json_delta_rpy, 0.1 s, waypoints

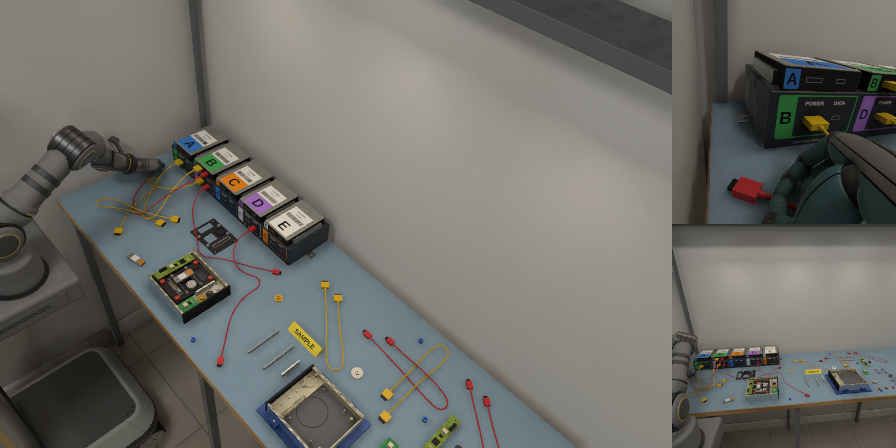R 587 243 -1, 44 43 -79, 75 -66 6, 0, tips 15 31 91, 16 41 92, 5 37 54. Base. Camera -26 -1078 1203, 54 45 -72, 71 -70 10

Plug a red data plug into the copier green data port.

{"arm": {"position": {"x": -3.0, "y": -11.2, "z": 0.8}, "rotation": {"roll": -2.9, "pitch": 2.9, "yaw": -0.7}, "thumb": {"thumb_x": 0.7, "thumb_y": 8.9, "thumb_z": -4.3}, "index": {"index_x": 1.5, "index_y": -8.3, "index_z": -6.2}, "middle": {"middle_x": 0.0, "middle_y": 0.4, "middle_z": -0.6}}, "base": {"forward": 0.0, "left": -0.2, "turn_left": 0.0}}
